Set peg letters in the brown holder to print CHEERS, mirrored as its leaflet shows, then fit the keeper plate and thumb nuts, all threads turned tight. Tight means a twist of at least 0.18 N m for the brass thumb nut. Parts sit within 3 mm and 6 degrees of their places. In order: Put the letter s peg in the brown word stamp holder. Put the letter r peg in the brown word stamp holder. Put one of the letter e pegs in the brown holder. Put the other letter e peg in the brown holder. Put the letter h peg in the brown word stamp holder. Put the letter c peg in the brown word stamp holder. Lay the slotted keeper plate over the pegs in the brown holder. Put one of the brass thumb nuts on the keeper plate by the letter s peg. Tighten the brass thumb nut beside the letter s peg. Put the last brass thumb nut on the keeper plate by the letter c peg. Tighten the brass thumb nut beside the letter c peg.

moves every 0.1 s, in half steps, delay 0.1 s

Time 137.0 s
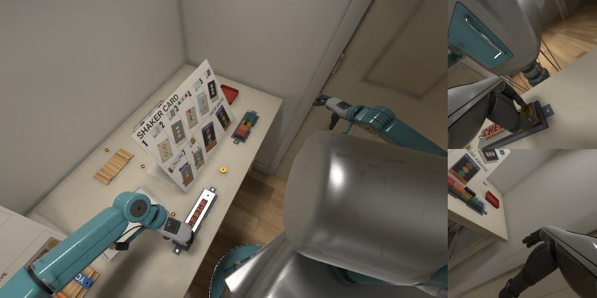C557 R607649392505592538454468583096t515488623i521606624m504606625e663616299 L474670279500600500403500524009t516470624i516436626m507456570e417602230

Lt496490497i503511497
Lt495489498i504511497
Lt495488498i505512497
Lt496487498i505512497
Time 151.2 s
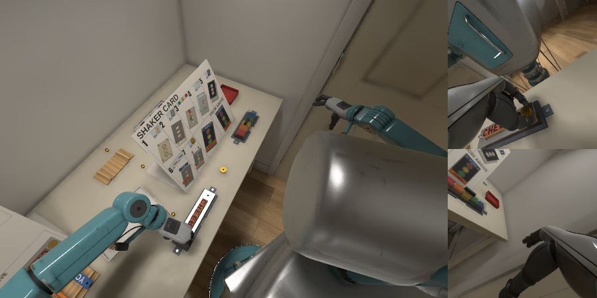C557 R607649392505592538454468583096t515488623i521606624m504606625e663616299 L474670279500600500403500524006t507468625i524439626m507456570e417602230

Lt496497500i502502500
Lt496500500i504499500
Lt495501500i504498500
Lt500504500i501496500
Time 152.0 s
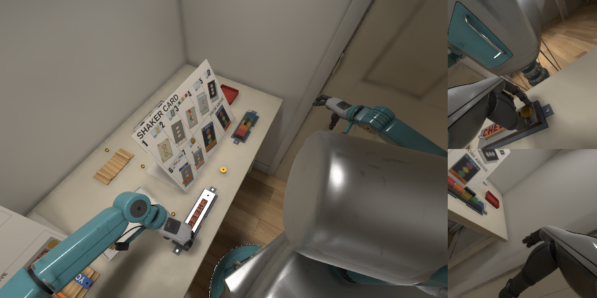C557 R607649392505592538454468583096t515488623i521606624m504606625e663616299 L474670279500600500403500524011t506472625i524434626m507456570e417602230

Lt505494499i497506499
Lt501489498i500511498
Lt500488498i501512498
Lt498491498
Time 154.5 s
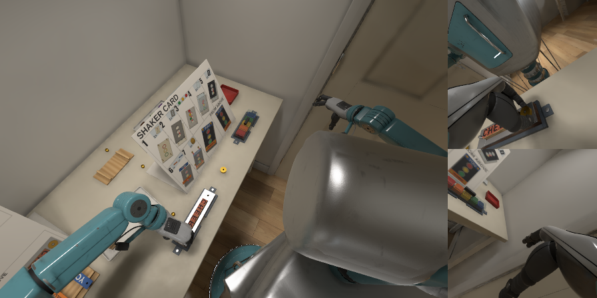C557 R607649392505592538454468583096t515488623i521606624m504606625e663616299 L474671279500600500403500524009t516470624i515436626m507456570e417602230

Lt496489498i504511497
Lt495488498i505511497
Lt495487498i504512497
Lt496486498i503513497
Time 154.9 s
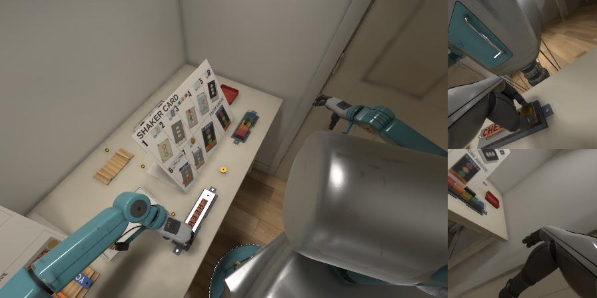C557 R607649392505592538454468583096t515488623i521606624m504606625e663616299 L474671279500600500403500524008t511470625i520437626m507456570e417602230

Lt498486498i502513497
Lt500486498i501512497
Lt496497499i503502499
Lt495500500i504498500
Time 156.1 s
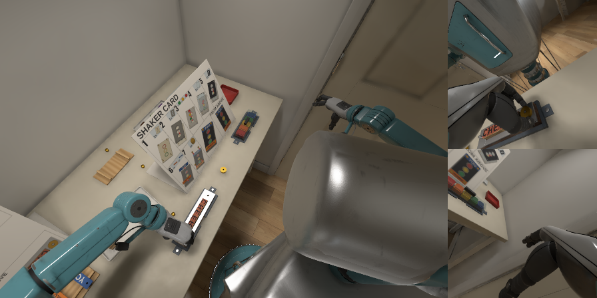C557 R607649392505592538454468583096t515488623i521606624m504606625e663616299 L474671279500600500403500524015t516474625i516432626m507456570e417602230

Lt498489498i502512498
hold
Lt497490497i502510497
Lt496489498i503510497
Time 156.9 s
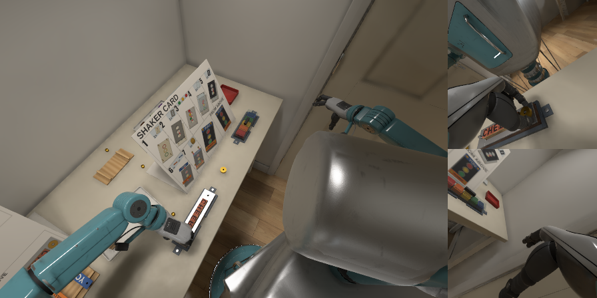C557 R607649392505592538454468583096t515488623i521606624m504606625e663616299 L474670278500600500403500524007t510470625i522438626m507456570e417602230

Lt498486498i501512497
Lt495496499i503503500
Lt494498499i504500500
Lt493500499i504498500
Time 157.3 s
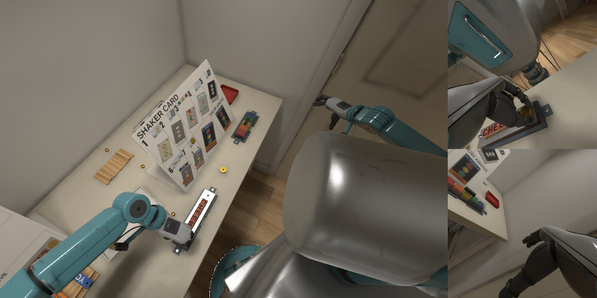C557 R607649392505592538454468583096t515488623i521606624m504606625e663616299 L474670279500600500403500524003t504467625i528441626m507456570e417602230

Lt497502499i501496499
Lt504506500i495493500
Lt512508500i488492500
Lt516506500i486494500
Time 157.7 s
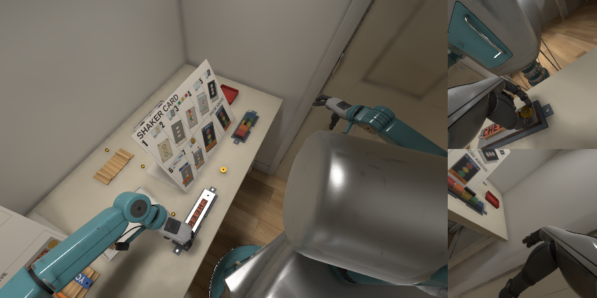C557 R607649392505592538454468583096t515488623i521606624m504606625e663616299 L474671279500600500403500524009t502470625i527436626m507456570e417602230

Lt512502500i490499500
Lt507496499i496505499
Lt502490498i500510498
Lt501488498i502512498
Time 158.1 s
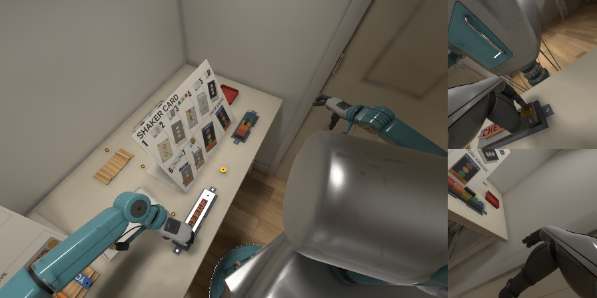C557 R607649392505592538454468583096t515488623i521606624m504606625e663616299 L474671279500600500403500524012t516472624i515434625m507456570e417602230

Lt498490498
Lt497490498i502511498
Lt496490497i502511497
Lt495489498i503511497
Lt495488498i505511497
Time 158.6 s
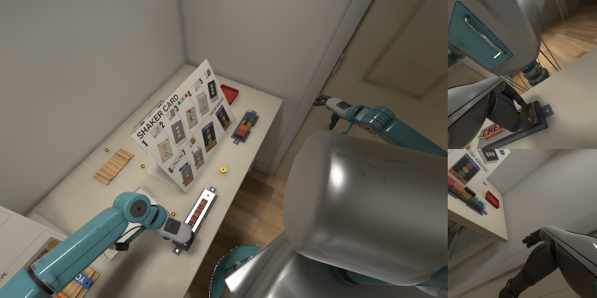C557 R607649392505592538454468583096t515488623i521606624m504606625e663616299 L474671278500600500403500524009t515470625i516436626m507456570e417602230

Lt494487498i505512497
Lt495486498i504512497
Lt496486498i502512497
Li500511497
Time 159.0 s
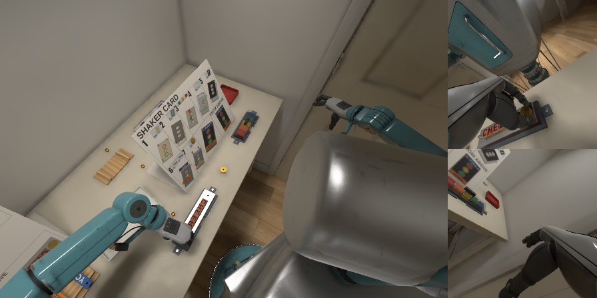C557 R607649392505592538454468583096t515488623i521606624m504606625e663616299 L474670278500600500403500523006t510469625i524439626m507456570e417602230

Lt497491498i500507498
Lt493495498i502501499
Lt490499498i504498500
Lt492500498i503496500
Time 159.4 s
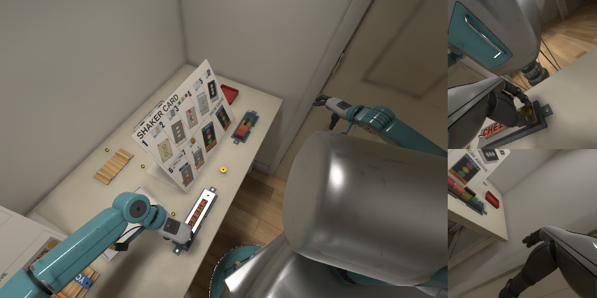C557 R607649392505592538454468583096t515488623i521606624m504606625e663616299 L474670278499600500403499523004t507468626i528442625m507456570e417602230

Lt501504499i498494500
Lt509507500i491492500
Lt514507500i487493500
Lt499500500i501500500
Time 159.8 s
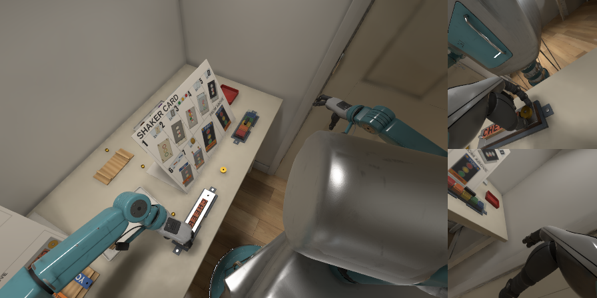C557 R607649392505592538454468583096t515488623i521606624m504606625e663616299 L474671279500600500403500524009t503470624i527436625m507456570e417602230

Lt501500500i499500500m500500502
Lt505502500i496499500m500500504
hold
L500496500500502500500t506504500i495497500
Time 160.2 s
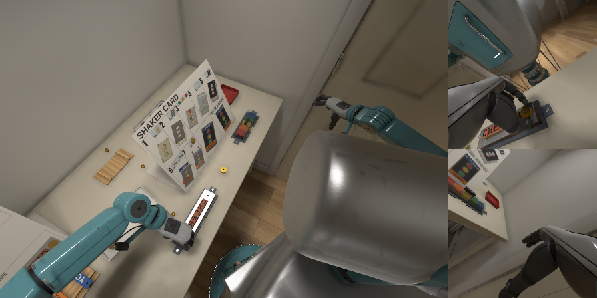C557 R607649392505592538454468583096t515488623i521606624m504606625e663616299 L474671279500600500403500524013t509473624i521433625m507457572e417602230

L500484500500508500500t502503500i497497500
L500478502498516498500i498498500
L501482504496530499500
L501490504494542499500e509494553
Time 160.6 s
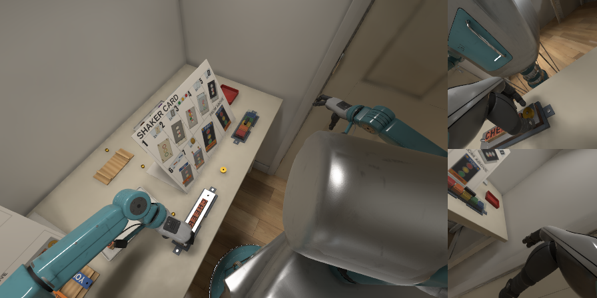C557 R607649392505592538454468583096t515488623i521606624m504606625e663616299 L474668279500600499404500529019t515477624i515430625m507456574e417601231

L501494504494546499500e511492557
L501494504494542499500
L500494502496536499500
L500496502498528498500
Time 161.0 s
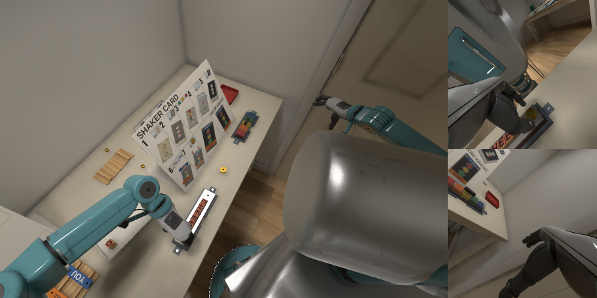C557 R607649392505592538454468583096t515488623i521606624m504606625e663616299 L474666279500600495418503557019t515477624i515430625m507456574e419600242

hold
L500500500498504500500
hold
hold
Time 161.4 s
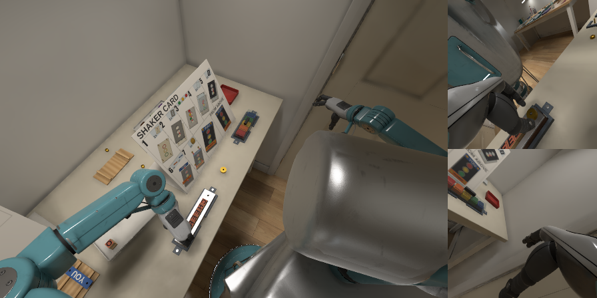C557 R607649392505592538454468583096t515488623i521606624m504606625e663616299 L474666280500600494426504567019t515477624i515430625m507456574e421600246

hold
Lt500503501i500496501m499500503
Lt500512502i502487502m499499516
Lt500524501i505475501m498481538
Lt501528499i505474499m499450546
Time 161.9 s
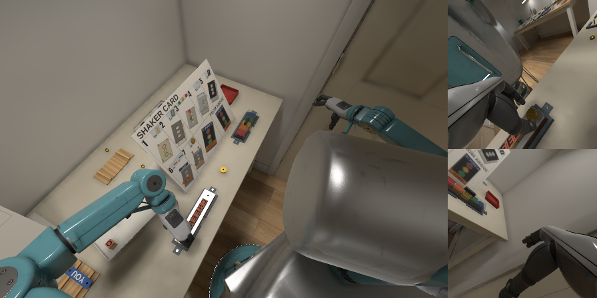C557 R607649392505592538454468583096t515488623i521606624m504606625e663616299 L474666279500600493426504567030t515484626i516421627m506457585e421600246

Lt501524496i506478496m501440532
Lt500514497i505488497m502458512
Lm502479500
hold
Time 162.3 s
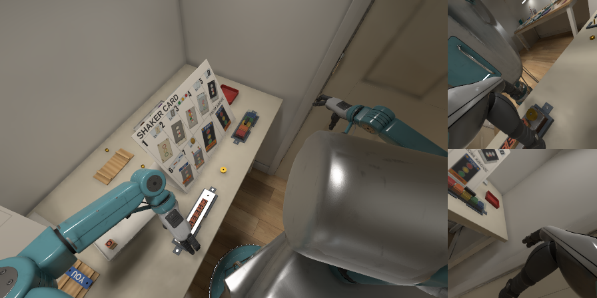C557 R607649392505592538454468583096t515488623i521606624m504606625e663616299 L474666279500600494426504567096t515511623i523397625m506398626e421600246

hold
Lt500497501i500504501m500504500
Lt500491501i500510501m500511500
Lt500489501i500512500m500513500
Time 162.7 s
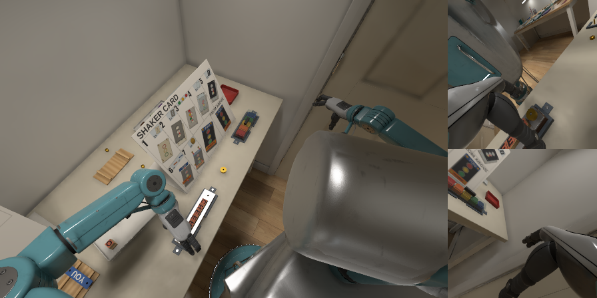C557 R607649392505592538454468583096t515488623i521606624m504606625e663616299 L474666279500600494426504567096t515511623i524398626m507396625e421600246

Lt500489500i500508499m500513500
Lt500488500i500508499m500512500
Lt500487500i500510500m500511500
Lt500493500i500505500m500502500
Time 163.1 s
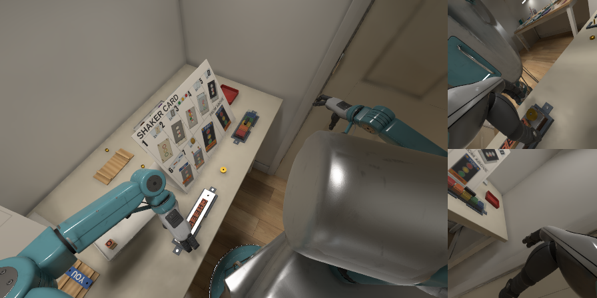C557 R607649392505592538454468583096t515488623i521606624m504606625e663616299 L474666279500600494426504567069t515496624i524411625m507413625e421600246

Lt501483499i500509500m500507499
Lt500498500i500503500m500502500
Lt501491500i500506500m500506500
L500502500t500501500i500502500m500501501
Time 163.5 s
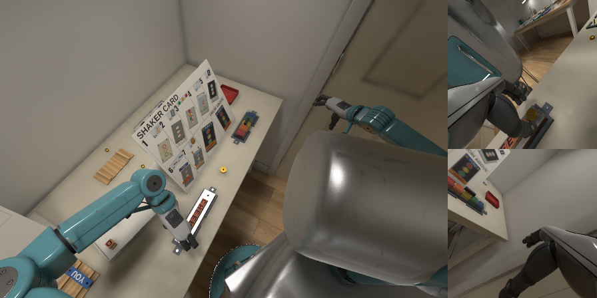C557 R607649392505592538454468583096t515488623i521606624m504606625e663616299 L474666279500600494426504567050t515484624i524419625m507419625e421600246

L500508500502502500500t500497500i500505500m500507500
L502514500502504500500t499497500i500505500m500505500
L502516500i500505500m500505500
L500518500t500496500i500505500m500505500
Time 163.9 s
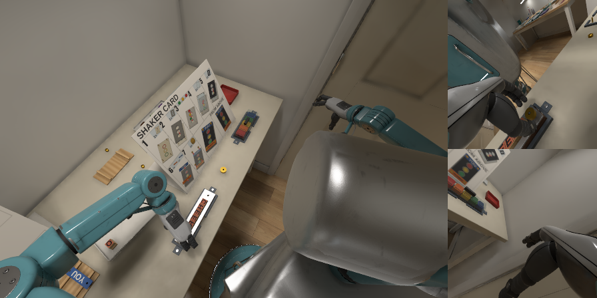C557 R607649392505592538454468583096t515488623i521606624m504606625e663616299 L474668279500600494427504568041t515481624i524425625m507425625e421601246

L500516500t500497500i500504500
L500512500t501490498i500505499m500504499
Lt500499500i500501500m500501500
L500502500t500495499i500503499m500503499
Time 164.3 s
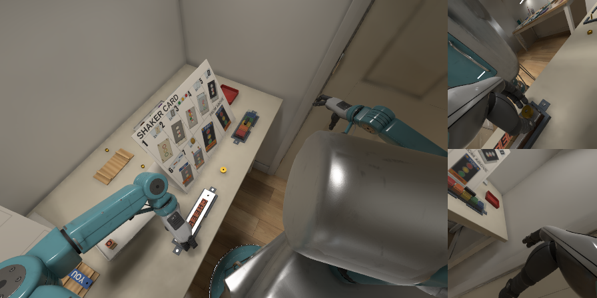C557 R607649392505592538454468583096t515488623i521606624m504606625e663616299 L474670279500600494427504568030t515475623i524430625m506430625e421603246

Lt501489498i499507499m500507499
Lt500498501i500504501m500504501
Lt500502501i500507501m500507501
L500500500t500498500i500499500m499500500
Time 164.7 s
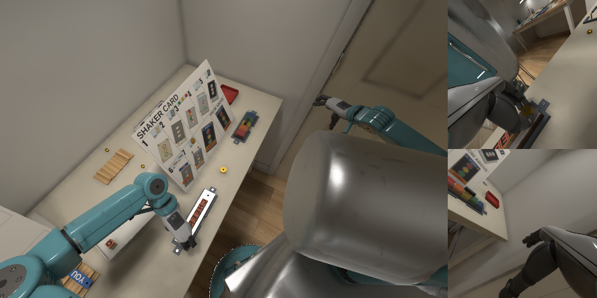C557 R607649392505592538454468583096t515488623i521606624m504606625e663616299 L474671279500600494427504568022t515471624i523434625m506434625e421603246

Lt501481494i499508497m499508496
Lt502476492i499509496m499509495
Lt501487496i499507498m500505498
Lt502486496i499508498m500506498
Lt503483494i499510497m500507497
Lt503480493i499511497m500508497
Lt503479493i498512497m500509497
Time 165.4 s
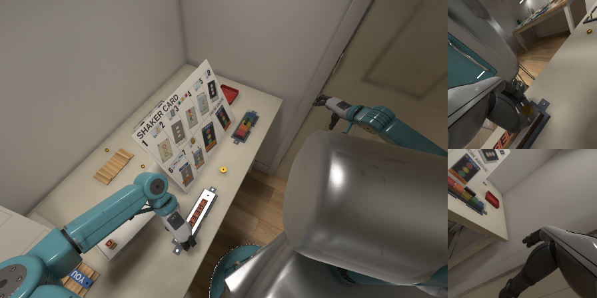C557 R607649392505592538454468583096t515488623i521606624m504606625e663616299 L474671280500600494427504568016t515468623i524437625m506438624e421603246

Lt503478493m500510497
Lt503477492i498513496m500510496
Lt503476491
Lt504476491m499511495
Lt504475490i497514495
L500500500500504502500t504474490
L500500500500514502500m500511495
L502500500500526500500t505471488i498516494m500513494
L500500500498532500500t504470487i498517494
